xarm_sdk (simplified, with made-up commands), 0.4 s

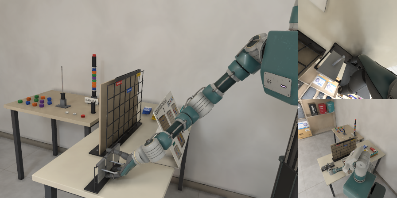R 647 -175 78, 91 -42 1, 1 0 -100, 79, tips 15 1 125, 21 100 126, 4 91 125, -12 94 122, -28 96 107. Base. Camera 621 687 623, -14 -95 -29, -99 12 7
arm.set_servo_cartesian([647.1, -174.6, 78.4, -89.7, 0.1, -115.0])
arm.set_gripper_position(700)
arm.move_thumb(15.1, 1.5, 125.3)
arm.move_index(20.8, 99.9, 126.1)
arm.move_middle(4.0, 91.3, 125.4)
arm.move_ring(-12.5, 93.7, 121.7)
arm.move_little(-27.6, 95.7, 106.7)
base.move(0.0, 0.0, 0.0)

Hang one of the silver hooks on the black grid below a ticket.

arm.set_servo_cartesian([639.3, -171.5, 79.2, -105.1, -0.1, -115.1])
arm.set_gripper_position(560)
arm.move_thumb(15.9, 15.5, 125.7)
arm.move_index(21.0, 92.3, 128.2)
arm.move_middle(4.0, 89.2, 125.4)
arm.move_ring(-12.5, 92.2, 121.8)
arm.move_little(-27.6, 94.5, 107.8)
base.move(0.0, -0.1, 0.0)
